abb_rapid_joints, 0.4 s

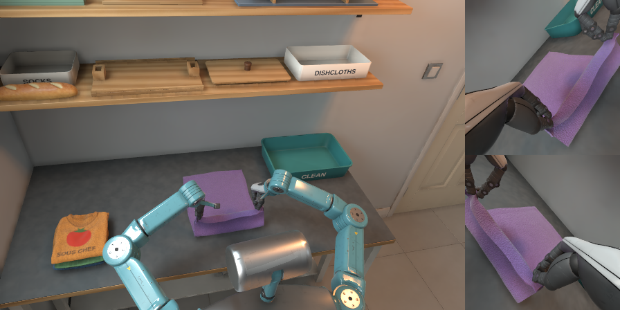R joints 119 33 -74 96 75 -87 48, 628 -112 903, -10 0 -99, 96 26 -10, 0, tips 16 38 124, 21 45 124, 8 51 125. L joints 118 35 -73 100 75 -89 51, 619 122 904, -10 0 -99, -97 22 10, 0, tips 16 -37 125, 22 -51 126, 4 -49 124. Torso joints 81. Base. Camera -253 253 1950, 74 -20 -64, -21 -97 7
T_ROB_R: MoveAbsJ [118.7,32.8,-74.2,96.4,75.4,-87.1,48.1], vmax, fine, tool0;
T_ROB_R: g_MoveTo 0.0;
T_ROB_R: Set_thumb [15.5,37.9,124.3];
T_ROB_R: Set_index [20.8,44.7,123.7];
T_ROB_R: Set_middle [8.4,50.6,125.2];
T_ROB_L: MoveAbsJ [118.3,34.8,-73.4,99.6,74.7,-88.7,50.8], vmax, fine, tool0;
T_ROB_L: g_MoveTo 0.0;
T_ROB_L: Set_thumb [16.1,-36.9,125.2];
T_ROB_L: Set_index [21.9,-51.0,125.8];
T_ROB_L: Set_middle [3.9,-49.1,124.0];
Set_torso [80.6];
Set_base [0.0,0.0,0.0];

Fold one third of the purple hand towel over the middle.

T_ROB_R: MoveAbsJ [117.7,27.9,-74.4,83.6,76.1,-85.6,40.5], vmax, fine, tool0;
T_ROB_R: Set_thumb [19.6,71.6,107.3];
T_ROB_R: Set_index [18.8,25.9,113.3];
T_ROB_R: Set_middle [4.6,38.7,118.3];
T_ROB_L: MoveAbsJ [117.2,30.4,-73.5,86.8,75.8,-87.0,42.5], vmax, fine, tool0;
T_ROB_L: Set_thumb [19.9,-74.4,105.5];
T_ROB_L: Set_index [18.3,-26.9,112.7];
T_ROB_L: Set_middle [4.7,-40.2,118.7];
